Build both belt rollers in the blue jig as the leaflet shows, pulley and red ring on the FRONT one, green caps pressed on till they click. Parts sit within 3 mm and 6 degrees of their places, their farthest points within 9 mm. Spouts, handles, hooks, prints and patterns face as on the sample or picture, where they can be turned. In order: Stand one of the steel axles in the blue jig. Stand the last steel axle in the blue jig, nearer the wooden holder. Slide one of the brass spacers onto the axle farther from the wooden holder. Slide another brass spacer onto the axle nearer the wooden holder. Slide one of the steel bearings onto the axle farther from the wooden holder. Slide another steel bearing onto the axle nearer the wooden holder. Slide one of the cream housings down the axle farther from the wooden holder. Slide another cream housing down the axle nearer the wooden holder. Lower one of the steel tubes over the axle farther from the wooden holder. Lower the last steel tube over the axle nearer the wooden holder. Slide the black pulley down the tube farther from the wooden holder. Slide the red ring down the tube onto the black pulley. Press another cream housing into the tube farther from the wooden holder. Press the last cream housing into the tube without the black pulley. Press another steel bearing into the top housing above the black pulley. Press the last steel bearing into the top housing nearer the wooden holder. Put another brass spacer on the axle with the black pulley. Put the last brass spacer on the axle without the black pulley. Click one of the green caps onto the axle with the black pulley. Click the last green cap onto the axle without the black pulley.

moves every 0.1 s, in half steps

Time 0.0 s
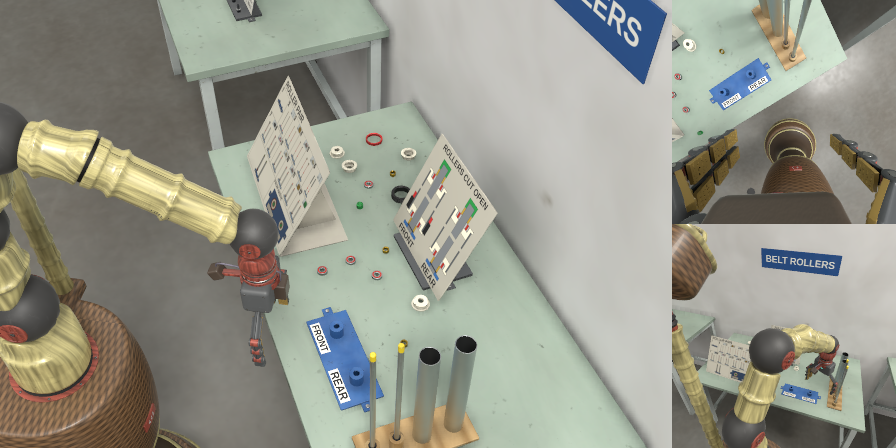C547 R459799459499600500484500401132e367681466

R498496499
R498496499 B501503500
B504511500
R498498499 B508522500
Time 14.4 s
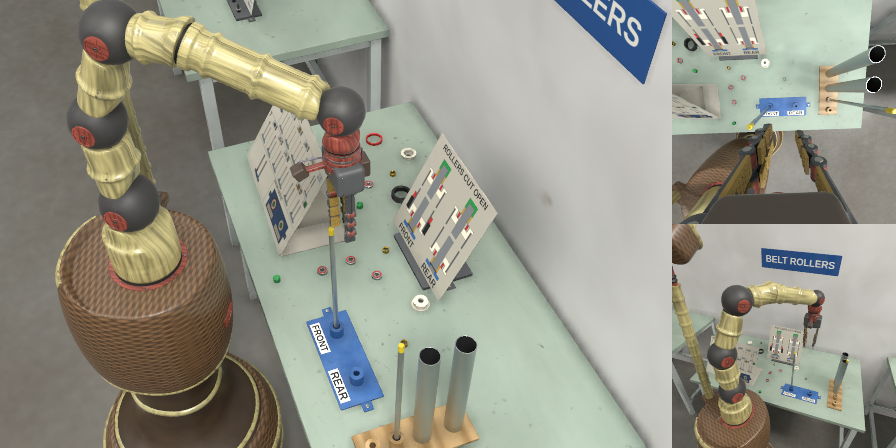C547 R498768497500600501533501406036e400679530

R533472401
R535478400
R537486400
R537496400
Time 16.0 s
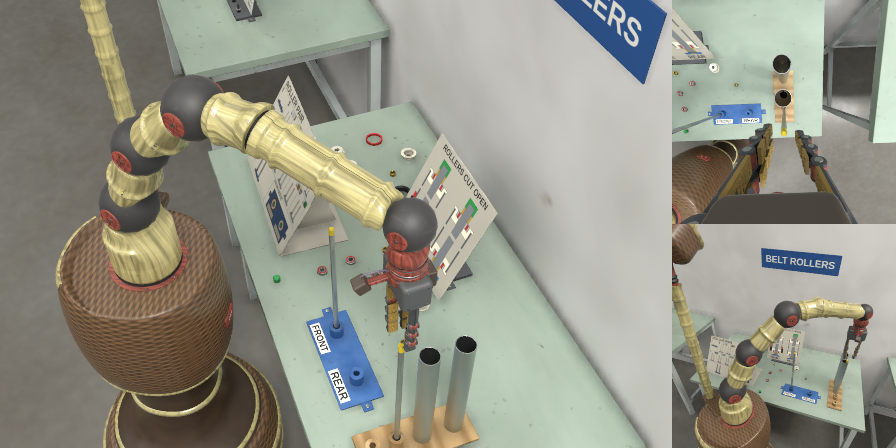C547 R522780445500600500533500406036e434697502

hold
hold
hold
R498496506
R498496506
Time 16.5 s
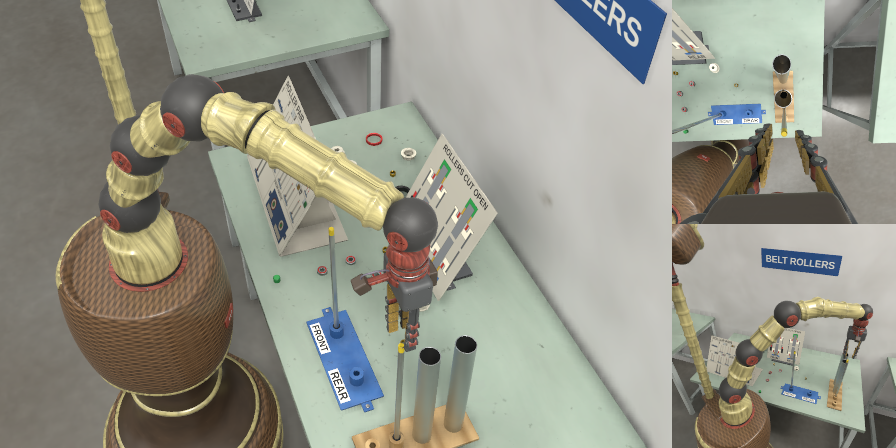C547 R522780445500600500533500406036e434697502

R498496506
hold
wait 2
R496504501
R494516498
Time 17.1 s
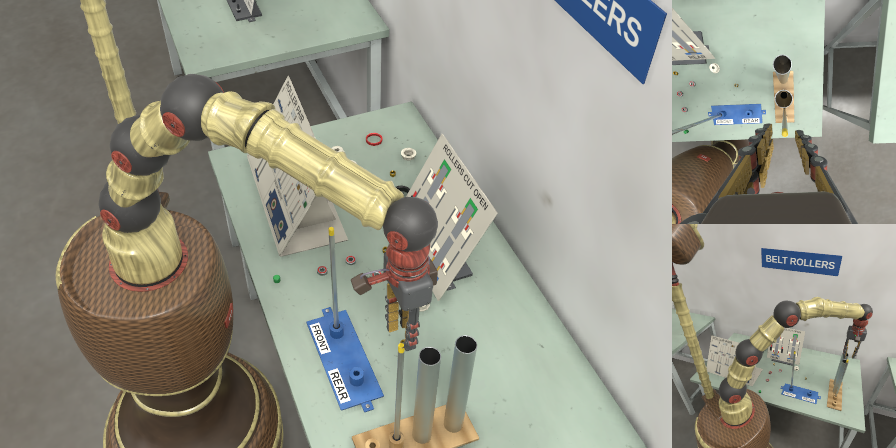C547 R522781445500600500533500406036e434697502

R494534498
R496550501
R498558501
R497556503500500500482
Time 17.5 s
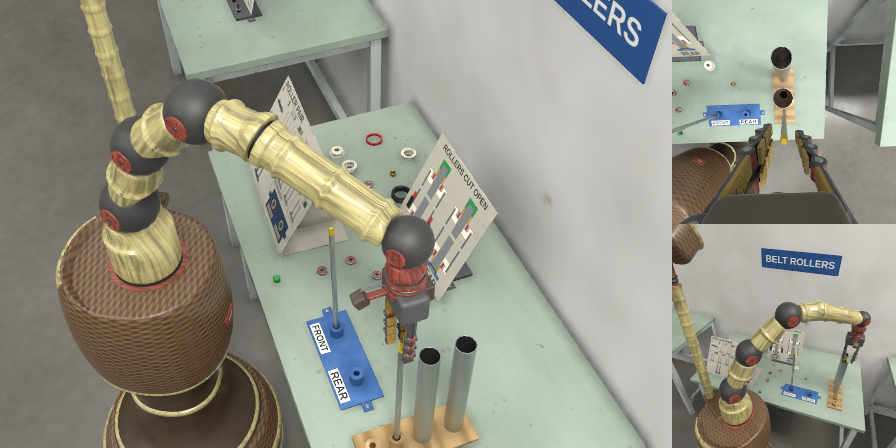C547 R521791444500600501533501406036e436698501

R497540503
R497524503
hold
hold
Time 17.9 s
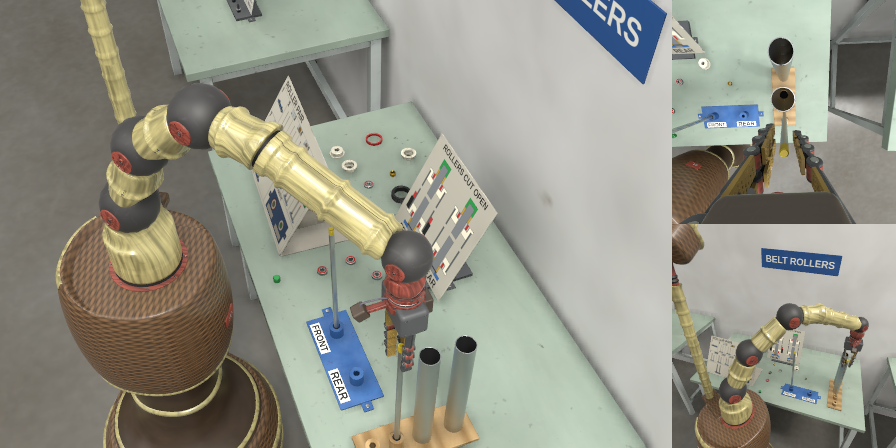C547 R521798445500600501533501406024e436700500

R499496502
R499498502498500499482
hold
hold
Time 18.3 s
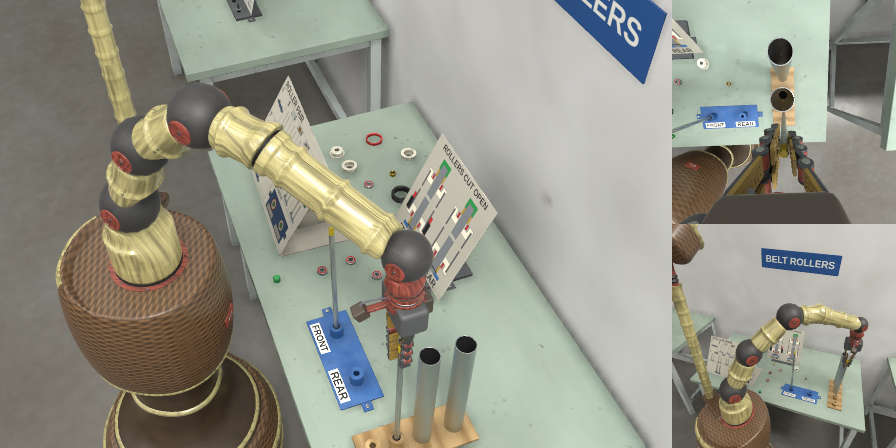C547 R521798444500600500533500406012e436700500

hold
hold
hold
hold
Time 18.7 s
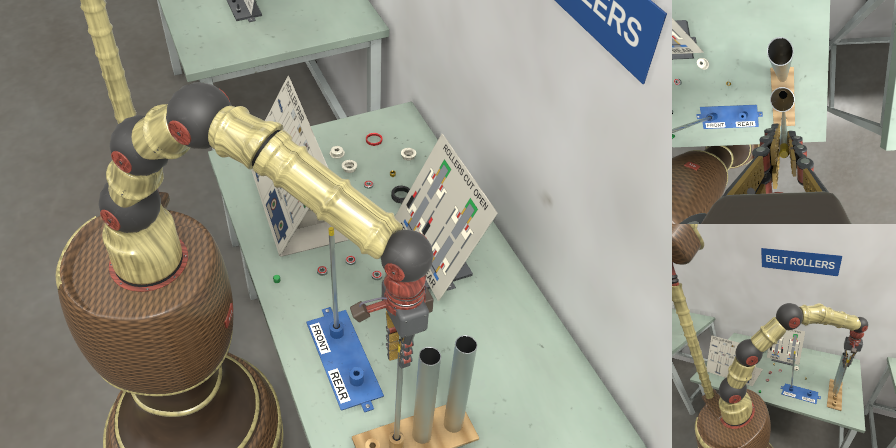C547 R521798444500600500533500406011e436700500

hold
R497482503
R497464503
R499432502
R496410505
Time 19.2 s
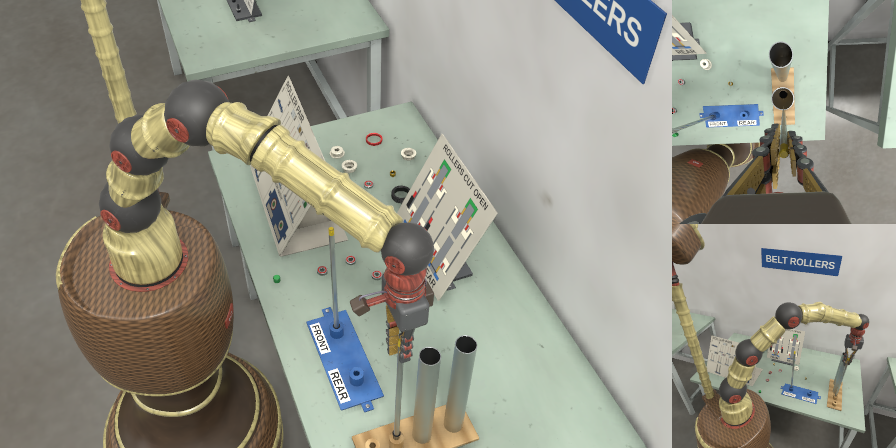C547 R521794445500600500533500406011e435698501

R485406521
R473420540
R457444566
R444470585
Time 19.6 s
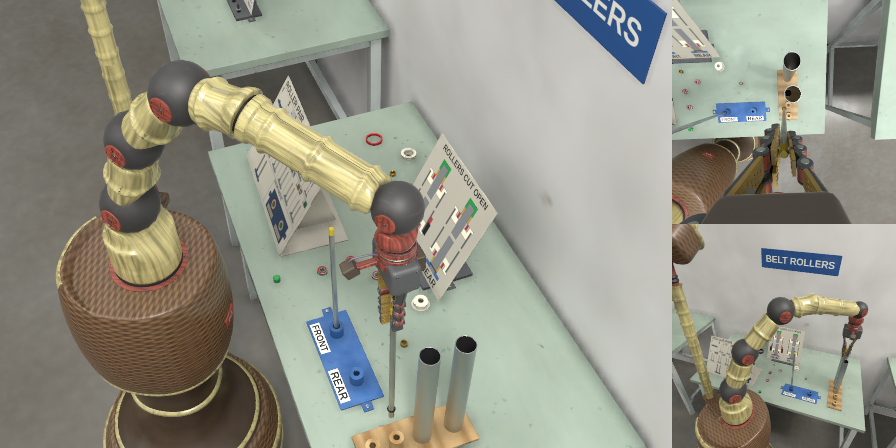C547 R516776452500600499533499406011e427691508

R441502595
R448524593
R459540586
R469542574
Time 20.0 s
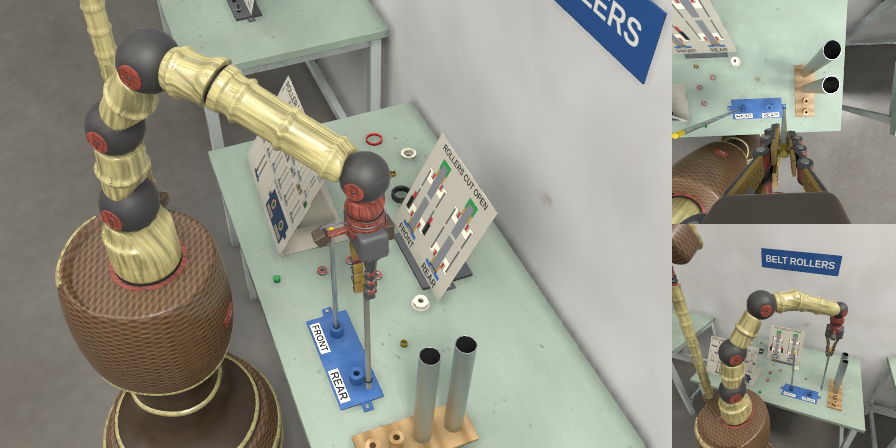C547 R505781472501600499533499406011e415684519

R477532554
R486518533
R491506516
hold
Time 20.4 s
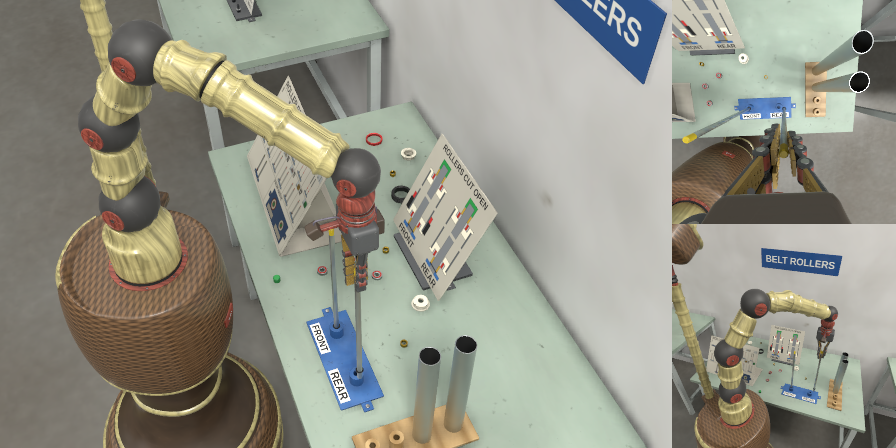C547 R502787480500600500533500406011e412684523

hold
hold
hold
R499494498
hold
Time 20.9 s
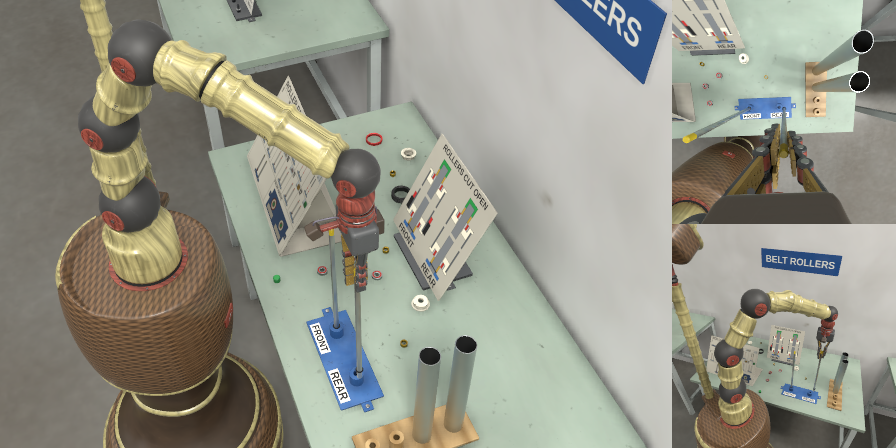C547 R502787480500600500533500406011e412684522

hold
hold
hold
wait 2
R495502509
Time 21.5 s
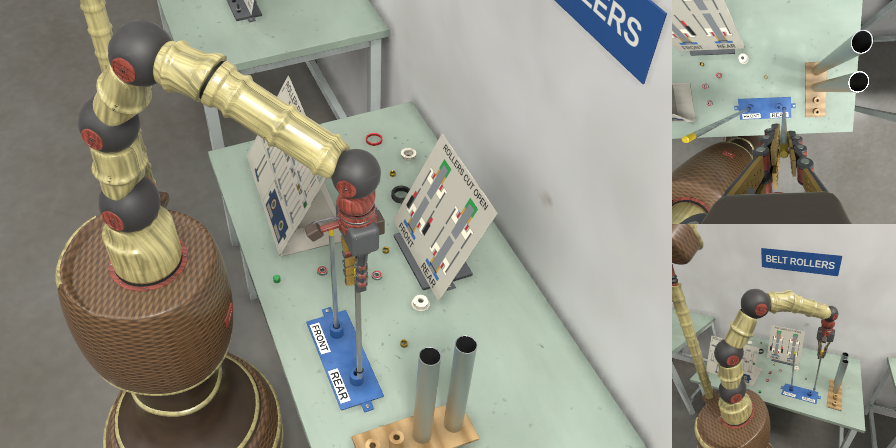C547 R502787480500600500533500406011e412684522

R492510520
R487516527
R487518529
R492516520
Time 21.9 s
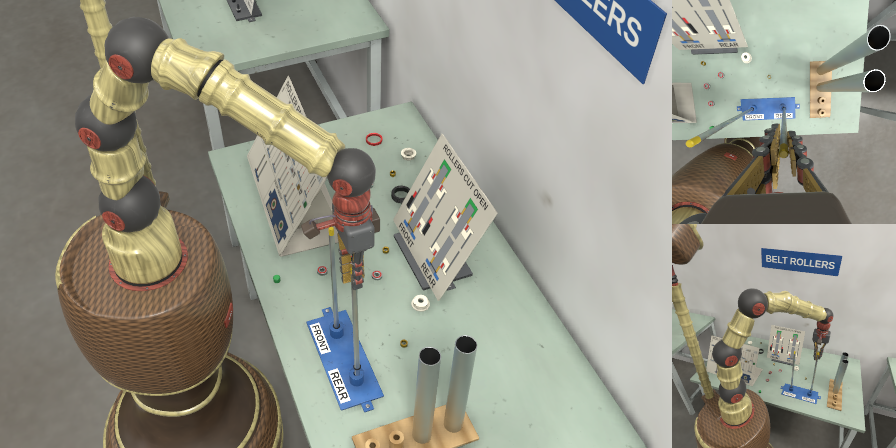C547 R500791485500600499533499406011e410683524

R495516509
R498522499
R499530498
R498528499
